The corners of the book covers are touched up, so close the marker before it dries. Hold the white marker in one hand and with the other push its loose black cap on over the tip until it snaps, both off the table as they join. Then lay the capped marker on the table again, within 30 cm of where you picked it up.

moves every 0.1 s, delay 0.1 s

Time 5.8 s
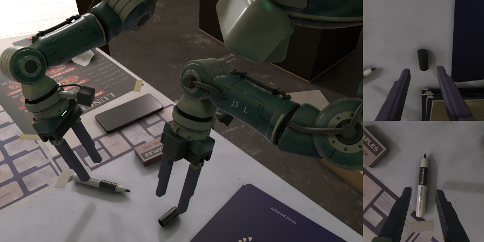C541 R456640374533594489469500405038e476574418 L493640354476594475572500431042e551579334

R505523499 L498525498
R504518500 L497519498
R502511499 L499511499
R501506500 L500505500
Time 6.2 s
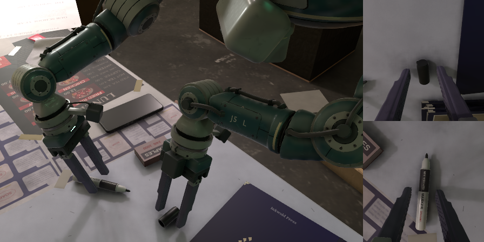C541 R458647374533594489468500405038e477574416 L493647353476594475572500431042e551580337

R500503499 L500503499
R500502500 L499502500
hold
hold
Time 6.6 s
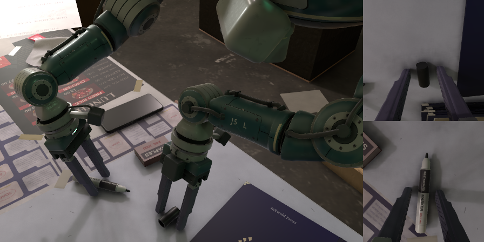C541 R458648373533594489468500405038e477574415 L493648353476594475572500431042e552580337

R500500500500499500462 L500500500500500500460
L500500500500500500460
L500500500500500500460
hold
L500500500500500500464
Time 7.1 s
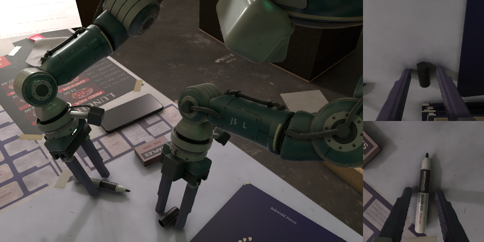C541 R458648373533594490469500405033e477574415 L493648353476594475572500431036e551580337

hold
hold
hold
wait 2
R500495500 L500495499
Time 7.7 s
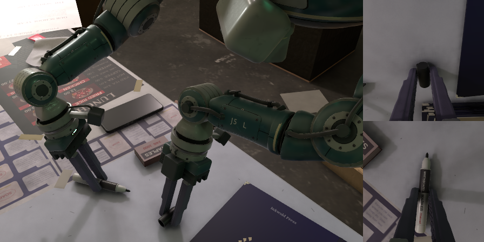C541 R458648373533594490469500405016e477574415 L493648353476594475572500431019e551580337

R500489500 L500489500
R501481501 L500481502501502500500
R502478502500499500500 L499478506502505500500
R504480503500497500500 L498480511503511501500
